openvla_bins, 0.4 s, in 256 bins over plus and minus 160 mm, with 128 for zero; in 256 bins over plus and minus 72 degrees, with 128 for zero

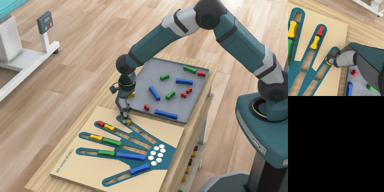R -54 90 1427, 38 91 14, -49 7 87, 0, tips 46 43 120, 21 45 120, 5 41 64. Base. Camera 1001, 0 -77 -64

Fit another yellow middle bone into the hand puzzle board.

128 128 128 128 128 128 0 132 126 127 128 128 128 128 128 128 128 128 128
